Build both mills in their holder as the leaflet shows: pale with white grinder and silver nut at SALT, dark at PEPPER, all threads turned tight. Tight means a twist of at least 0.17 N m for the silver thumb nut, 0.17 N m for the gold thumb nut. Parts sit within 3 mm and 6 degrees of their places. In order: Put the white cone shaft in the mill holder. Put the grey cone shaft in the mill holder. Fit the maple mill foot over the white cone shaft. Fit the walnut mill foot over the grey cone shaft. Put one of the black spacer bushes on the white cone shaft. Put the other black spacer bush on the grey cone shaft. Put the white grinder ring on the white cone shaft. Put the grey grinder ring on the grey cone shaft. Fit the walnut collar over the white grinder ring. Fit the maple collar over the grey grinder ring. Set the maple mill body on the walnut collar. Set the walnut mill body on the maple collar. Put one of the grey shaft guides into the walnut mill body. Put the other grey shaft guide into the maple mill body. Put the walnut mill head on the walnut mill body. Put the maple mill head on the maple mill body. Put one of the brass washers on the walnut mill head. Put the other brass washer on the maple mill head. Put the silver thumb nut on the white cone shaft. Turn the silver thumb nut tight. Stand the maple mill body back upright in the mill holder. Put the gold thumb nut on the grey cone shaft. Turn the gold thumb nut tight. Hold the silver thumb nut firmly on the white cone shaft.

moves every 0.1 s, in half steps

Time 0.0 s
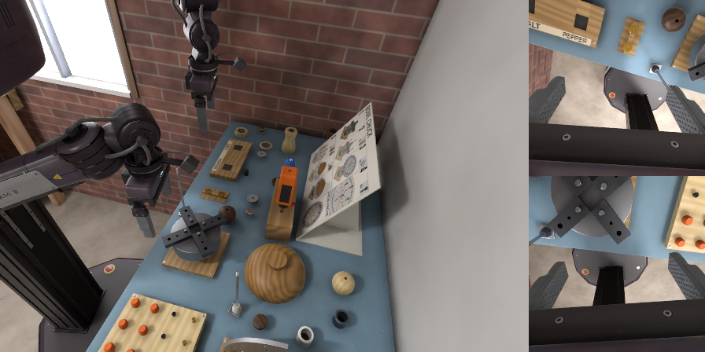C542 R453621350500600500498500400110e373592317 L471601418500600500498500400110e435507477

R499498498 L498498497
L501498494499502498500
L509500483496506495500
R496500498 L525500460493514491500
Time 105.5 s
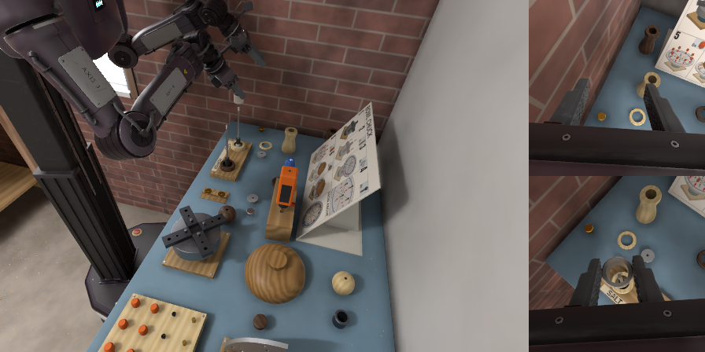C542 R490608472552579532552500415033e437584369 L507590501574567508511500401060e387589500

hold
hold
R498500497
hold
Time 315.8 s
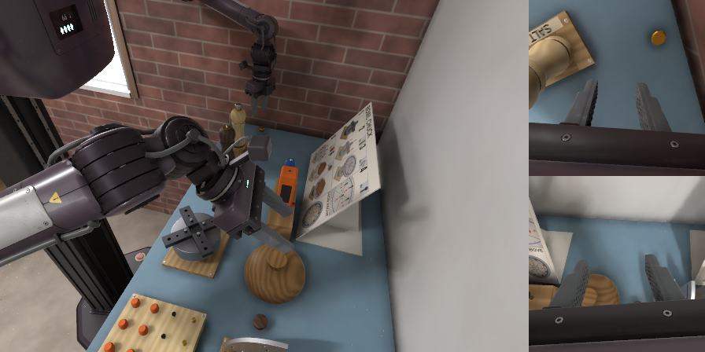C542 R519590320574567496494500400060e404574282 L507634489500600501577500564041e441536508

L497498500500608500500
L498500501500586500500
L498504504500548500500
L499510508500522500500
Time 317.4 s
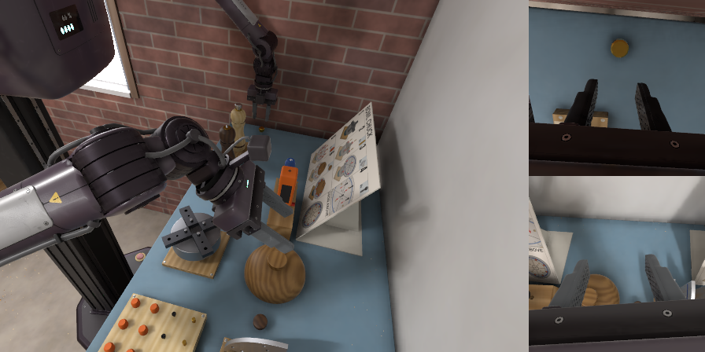C542 R519590320574567496494500400060e404574282 L509648501500600500597500477041e456524502

hold
L497498500
L497498500
L497500500
L498510504
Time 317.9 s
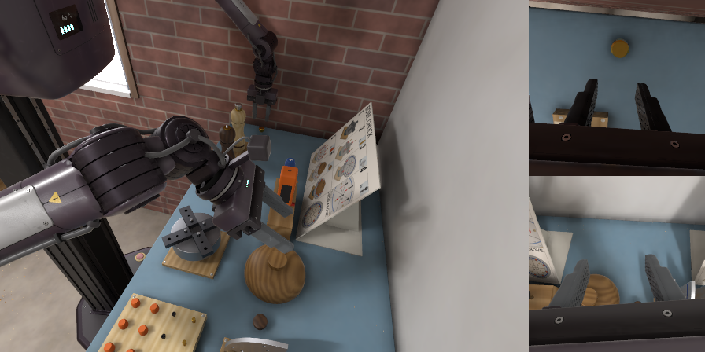C542 R519590320574567496494500400060e404574282 L509648501500600500597500477041e456525502

L502524509
L505538516
L504548522
L505548519
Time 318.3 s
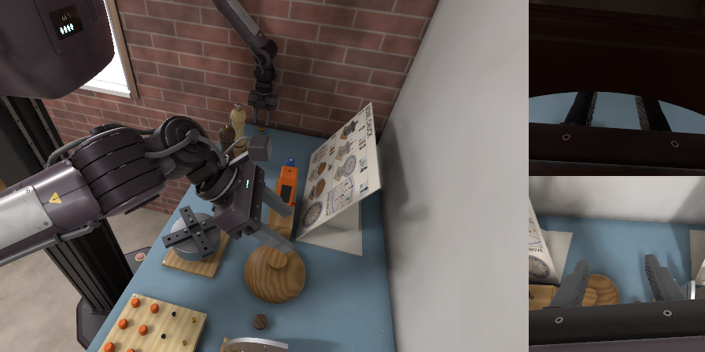C542 R519590320574567496494500400060e404574282 L510657505500600500597500477041e459531498

L504540515
L500530510
L499522506502502499494
L500514503
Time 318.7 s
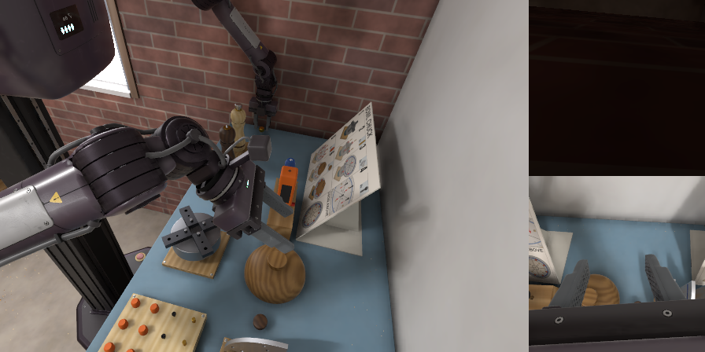C542 R519590320574567496494500400060e404574282 L511665508500600500597500476041e461538493

L498508501500500500500
hold
hold
L499498498500500500494
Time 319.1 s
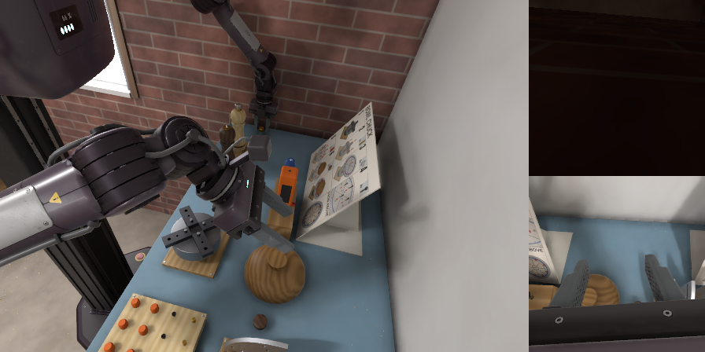C542 R519590320574567496494500400060e404574282 L511666508500600500597500476035e462539492

hold
L496498498500500500494
hold
L499496498502500499494
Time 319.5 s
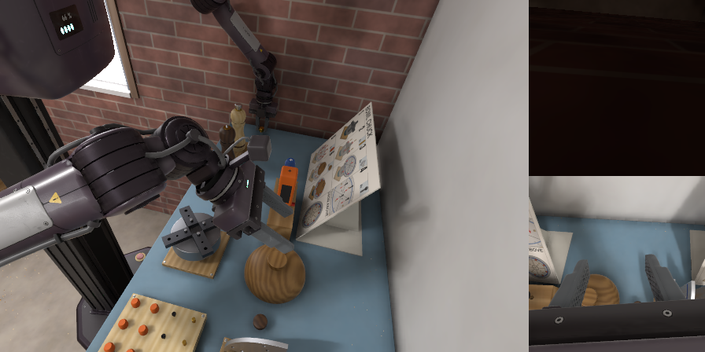C542 R519590320574567496494500400060e404574282 L511666508500600500597500476025e462540492

L499496498
hold
L496494498
L497478492
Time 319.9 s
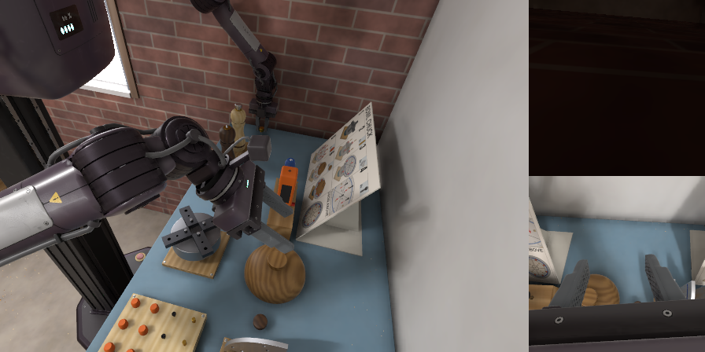C542 R519590320574567496494500400060e404574282 L511666508500600501597500476024e462539492

L495460486
L491444479500496500500
L488430469498492501500
L488420459498488501500
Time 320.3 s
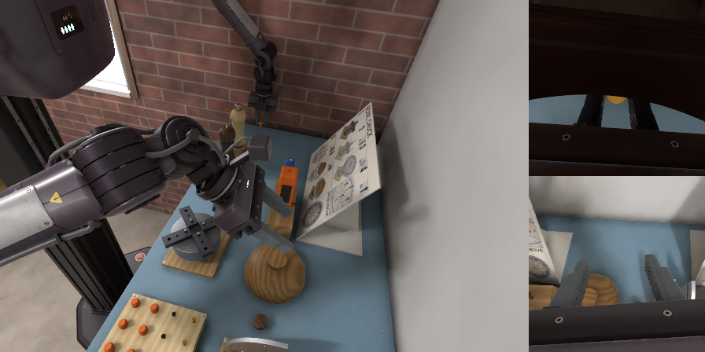C542 R519590320574567496494500400060e404574282 L510654504500600500598500479024e458529499

L488414451500486500500
L485412448500482500500
L486416445500478500500
L483420442500474500500
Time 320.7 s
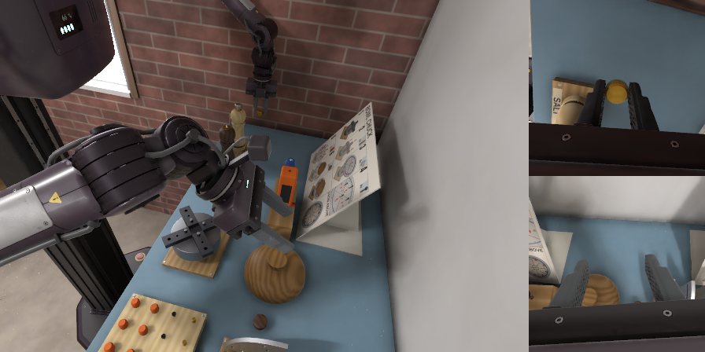C542 R519590320574567496494500400060e404574282 L507635492501600500600499493024e450519506

L481424439500470503500
L481430436500468503500
L481436436500466500500e498480501
L479440438500466500500
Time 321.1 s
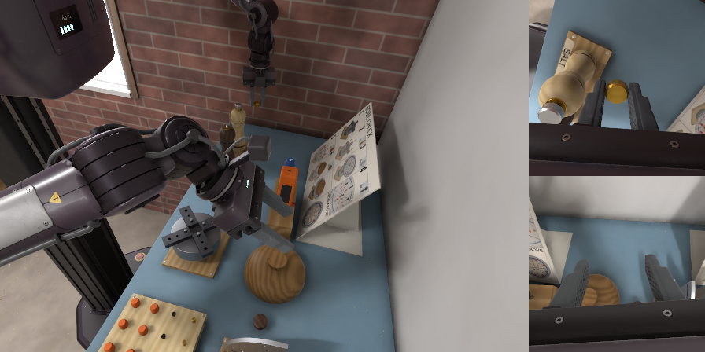C542 R519590320574567496494500400060e404574282 L504620479501600500598499518024e446514509

L478444439500466500500
L476454443500466500500
L473464445498466501500
L470472445498468501500
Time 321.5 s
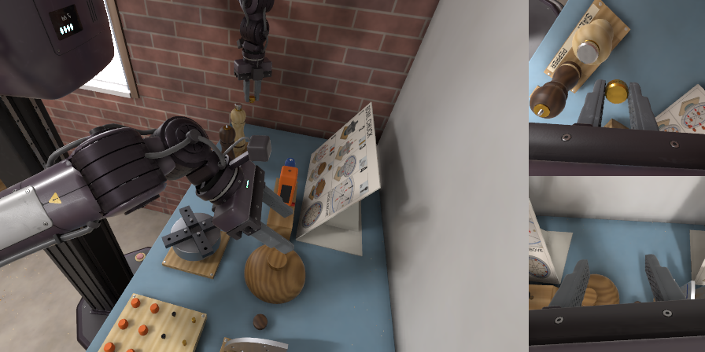C542 R519590320574567496494500400060e404574282 L499609466500600500590500543024e445512509

L466480446500468500500
L464488447500466500500
L462494448500464500500
L462496451500464500500
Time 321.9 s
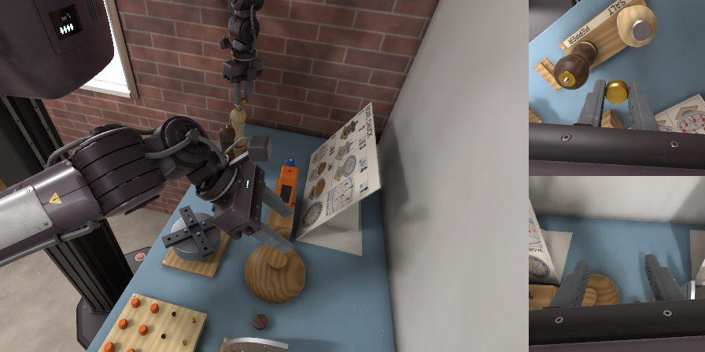C542 R519590320574567496494500400060e404574282 L491607454500600500576499565024e448512507

L460498452500466500500
L462502451500466500500e525496486
L466508456500468500500
L475516464500472500500
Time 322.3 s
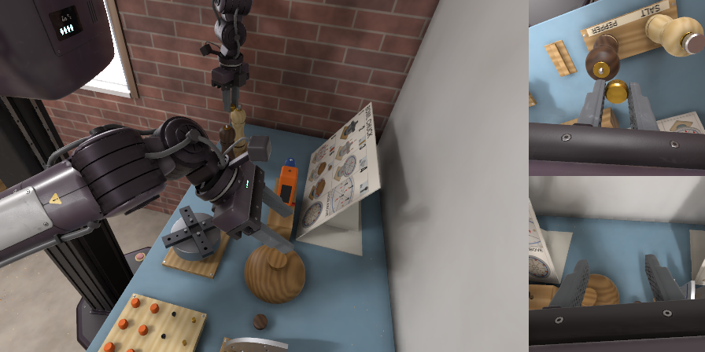C542 R519590320574567496494500400060e404575283 L483607444500600501557499582024e453512504

L482520473498468501500
L490512487499438498500
L496502498499410498500
L496498501500398500500e500504500
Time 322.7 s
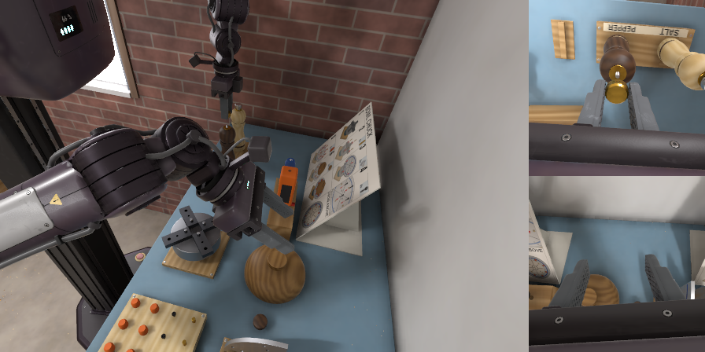C542 R519590320574567496494500400060e404575283 L481610440500600500514500599024e455515503

L497498502500394500500
L498498501502396499500
L499500498502396499500e503504498
L499500498500396500500
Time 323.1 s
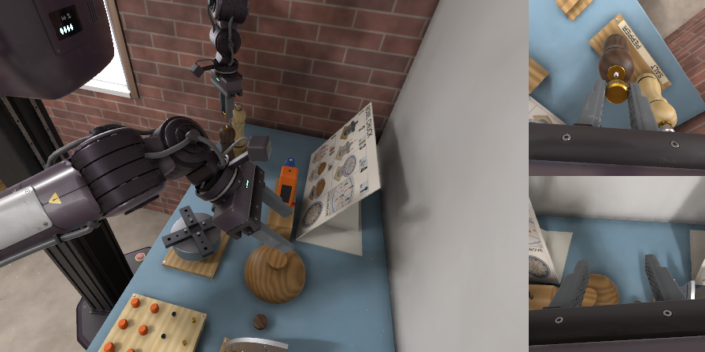C542 R519590320574567496494500400060e404574282 L481610440500600501438500579024e455516503

L497498500500394500500
L497498500500394500500
L497498500499396498500e500502497
L497498500500396500500
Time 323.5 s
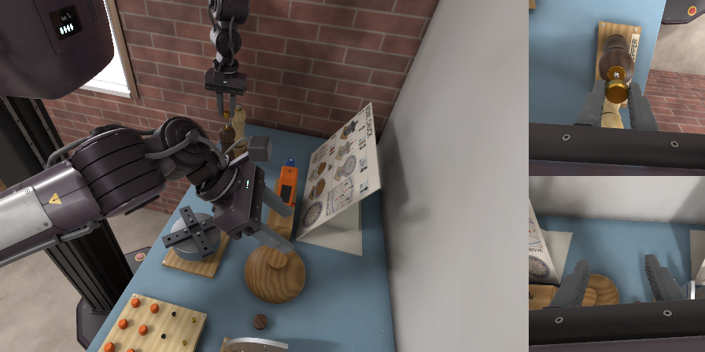C542 R519590320574567496494500400060e404574282 L481610440500600500400500509024e454517504

L497498500500396500500
L497500500500396500500
L498498501502396499500e502502499
L498498501502394499500
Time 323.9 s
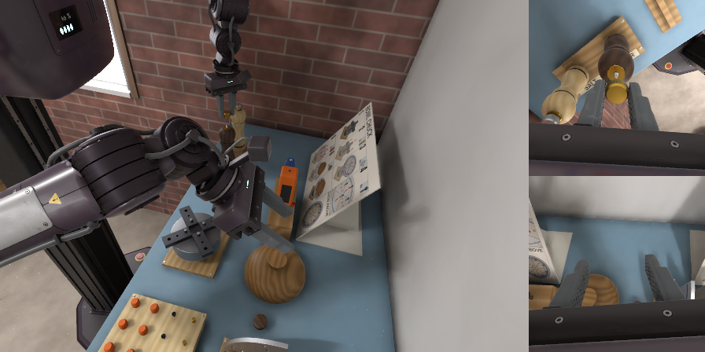C542 R519590320574567496494500400060e404574282 L481610440500600500425500434024e454519504

L499498498499396498500
L497500500499396498500
L496500501500404500500e503500498
L497498500500444500500
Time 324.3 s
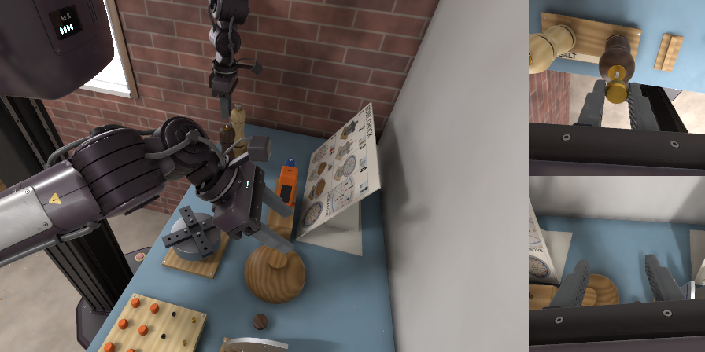C542 R519590320574567496494500400060e404574282 L481611440500600500493500400024e453520504

hold
L497498500500498500500
hold
hold
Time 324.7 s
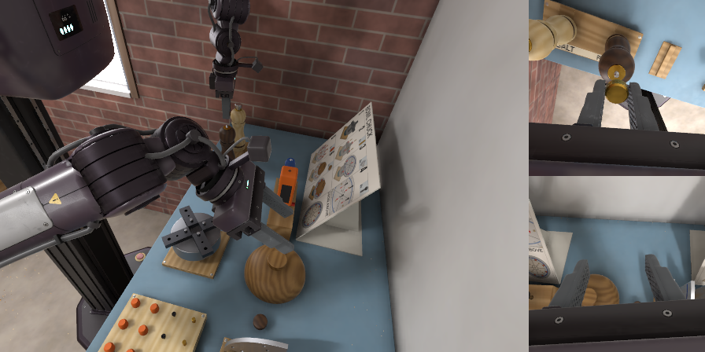C542 R519590320574567496494500400060e404574282 L481610440500600500501500400024e453520504

L498510501500490500500
L498522501499478498500
L500526500499476498500
L500524500500478500500
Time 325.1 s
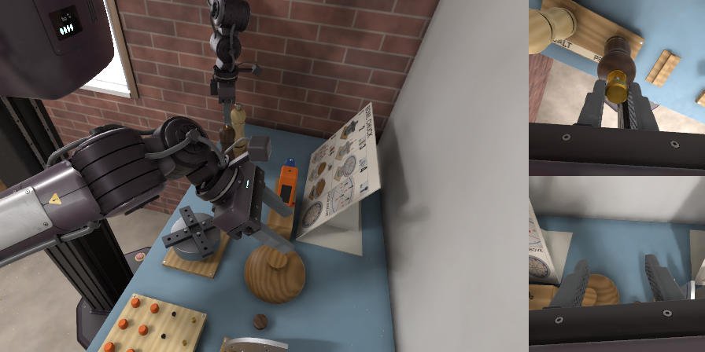C542 R519590320574567496494500400060e404574282 L482615440500600500516500401024e453521504

L498516501502486499500
L497506500
L496504498
L497504500
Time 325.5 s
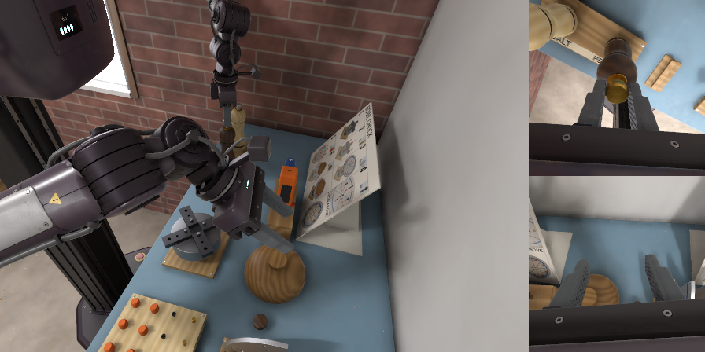C542 R519590320574567496494500400060e404574282 L481617440501600501520501402024e454523503

L499504498
L499504498
hold
hold
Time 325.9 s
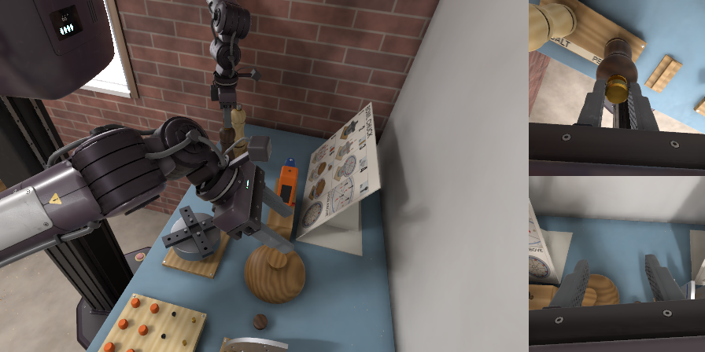C542 R519590320574567496494500400060e404574282 L482618440501600501519501402024e454523503

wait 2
L498500501
L498502501500508500500
L498502501500546500500
L498504501500586500500
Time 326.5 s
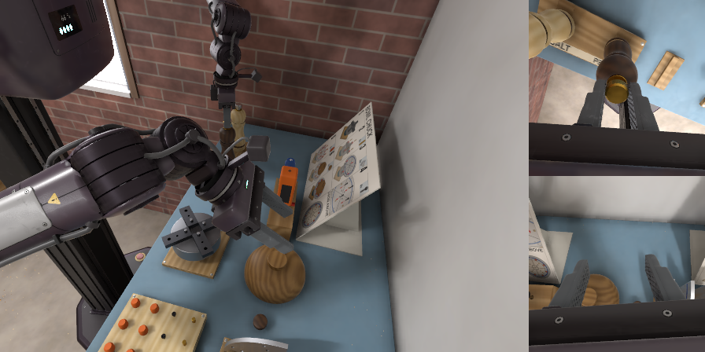C542 R519590320574567496494500400060e404574282 L482619440501600500504500400024e454523503

L498504501500606500500e503492498
L498504501500610500500
L497504500500608500500
L496504501500608500500e506490495
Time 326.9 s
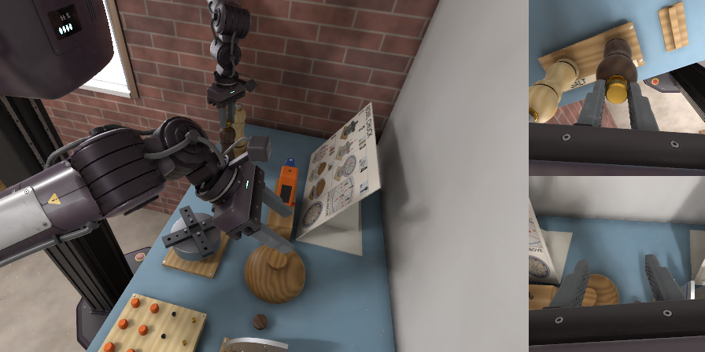C542 R519590320574567496494500400060e404574282 L482619440501600500430500428024e454522503

L497504502500610500500
L497504502501610502500
L497504502501610502500
L497504502500610500500
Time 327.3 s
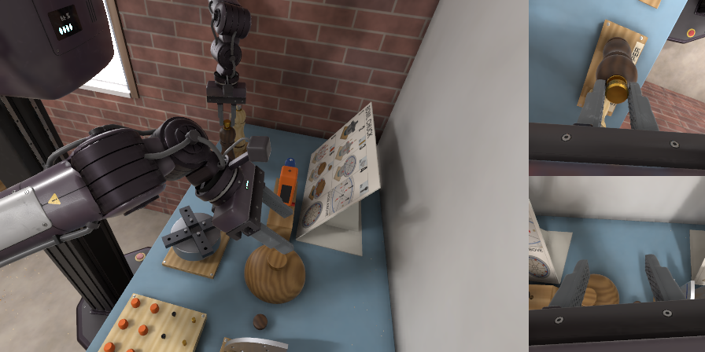C542 R519590319574567496494500400060e404574282 L482619440500600499400500504024e455520503

L497504502500610500500e508492491
L497504502502610499500
L497504502500608500500
L498504501501610502500e511488491
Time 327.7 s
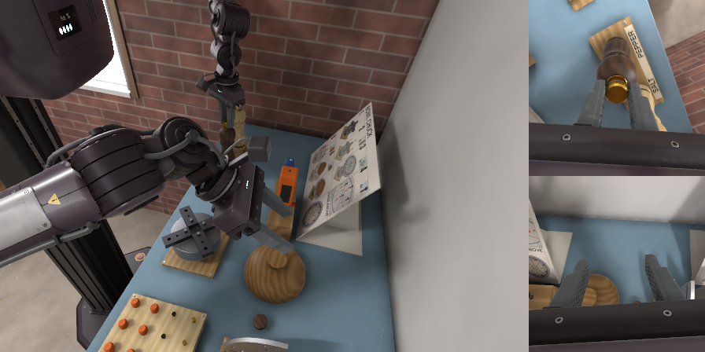C542 R519590319574567496494500400060e404574282 L482619440500600499436500577024e456518502

L497504502501610502500
L497504502500610500500
L497504502500610500500e508490494
L497504502500608500500
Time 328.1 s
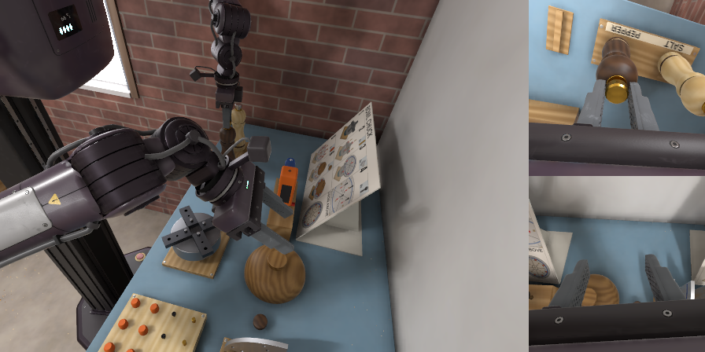C542 R519590319574567496494500400060e404574282 L482619440499600500515500599024e457515501

L497504502500608500500
L497504502502610499500
L498504501503610500500
L498504501501610502500
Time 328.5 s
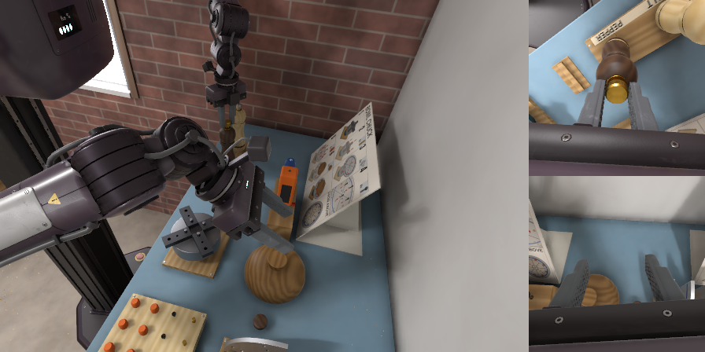C542 R519590320574567496494500400060e404574282 L482619440500600501583500555024e458514500

L498504501500610500500
L497504502500608500500
L497504502500610500500
L497504502500610500510
